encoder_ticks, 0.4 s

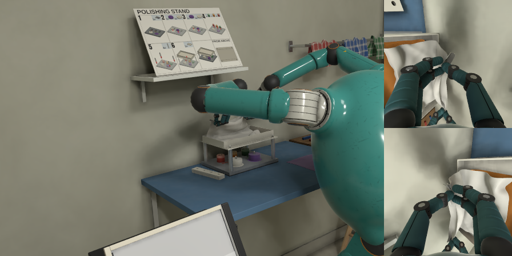R joints 130 45 -106 95 58 -59 -86, 669 -44 226, 76 1 -65, -65 -1 -76, 0, tips 0 3 143, 12 16 145, -12 14 146. L joints 103 59 -72 103 -132 73 74, 666 135 226, 75 -1 -66, 66 -1 75, 0, tips 0 -3 143, 12 -17 146, -12 -15 146. Torso joints 427. Base. Camera -725 1092 558, 84 -50 -21, -52 -85 -7
3527,2558,845,3133,2711,1377,1071,0,0,3,143,12,16,145,-12,14,146,3221,2716,1233,3220,552,2875,2889,0,0,-3,143,12,-17,146,-12,-15,146,427,0,0,2048

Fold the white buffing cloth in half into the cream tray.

3529,2558,847,3133,2722,1375,1062,0,0,7,141,12,13,144,-12,9,144,3223,2716,1235,3219,561,2878,2885,0,0,-8,141,12,-13,144,-12,-11,145,427,0,0,2048
